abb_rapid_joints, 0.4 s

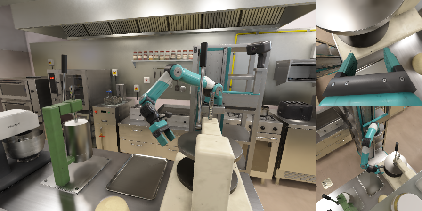R joints 47 63 80 -59 43 -84, 682 -311 239, 25 66 -71, 96 -26 9, 70. Torso joints 942. Camera 1373 -151 592, -93 -29 -24, -29 96 0
MoveAbsJ [46.6,62.9,80.0,-58.9,42.5,-83.5], vmax, fine, tool0;
g_MoveTo 69.6;
Set_torso [941.5];

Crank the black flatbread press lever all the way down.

MoveAbsJ [42.4,44.4,88.6,-43.8,42.5,-92.3], vmax, fine, tool0;
